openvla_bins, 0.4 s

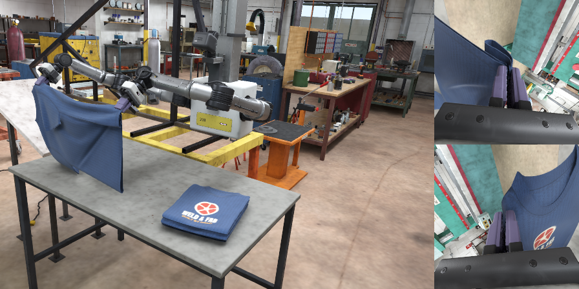R -878 -299 1716, -50 77 -39, 33 58 74, 4. L -384 -145 1380, -50 78 -38, -33 -58 -75, 6. Base. Camera 762, 7 -94 -32

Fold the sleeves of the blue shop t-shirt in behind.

122 97 117 111 127 141 3 116 99 110 111 128 141 20 128 128 128
